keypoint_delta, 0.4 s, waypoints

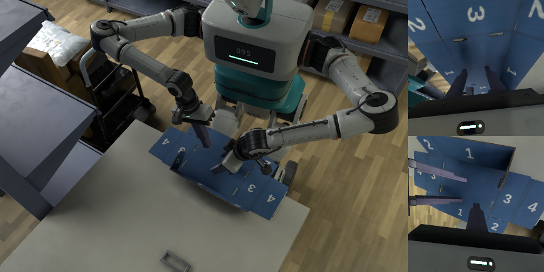R -67 994 676, 24 96 -17, -86 29 43, 0. L -24 1016 609, -42 86 28, -55 0 -84, 55. Base. Camera 1879, -6 81 58, 100 8 0

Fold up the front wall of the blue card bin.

R566501551481508509468505503 L478506466500501500500501500 B500500500
